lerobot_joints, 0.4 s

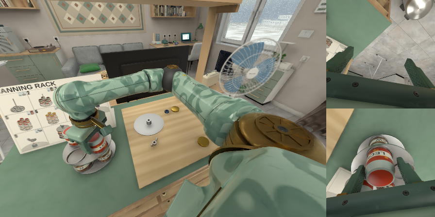R joints 101 33 -87 107 115 -104 82, 512 -102 127, 16 7 -98, -43 90 0, 68. L joints 90 64 -36 127 153 -153 120, 443 315 309, 43 -1 -90, -1 100 -1, 110. Torso joints 244. Base. Head -52 39. Camera 160 -67 489, 48 -61 -63, -78 -62 0
{"right_j1.pos": 101.0, "right_j2.pos": 32.8, "right_j3.pos": -86.7, "right_j4.pos": 107.2, "right_j5.pos": 115.1, "right_j6.pos": -104.5, "right_j7.pos": 82.0, "right_grip.pos": 61, "left_j1.pos": 90.4, "left_j2.pos": 63.9, "left_j3.pos": -36.1, "left_j4.pos": 126.7, "left_j5.pos": 153.5, "left_j6.pos": -152.9, "left_j7.pos": 120.1, "left_grip.pos": 100, "t1.pos": 243.6, "forward.pos": 0.0, "left.pos": 0.0, "turn_left.pos": 0.0, "pan.pos": -51.7, "tilt.pos": 39.0}

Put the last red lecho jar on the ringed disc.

{"right_j1.pos": 103.2, "right_j2.pos": 33.2, "right_j3.pos": -86.5, "right_j4.pos": 107.6, "right_j5.pos": 117.8, "right_j6.pos": -105.5, "right_j7.pos": 82.6, "right_grip.pos": 61, "left_j1.pos": 90.5, "left_j2.pos": 63.9, "left_j3.pos": -36.1, "left_j4.pos": 126.7, "left_j5.pos": 153.5, "left_j6.pos": -152.9, "left_j7.pos": 120.1, "left_grip.pos": 100, "t1.pos": 243.6, "forward.pos": 0.0, "left.pos": 0.0, "turn_left.pos": 0.0, "pan.pos": -51.6, "tilt.pos": 39.0}
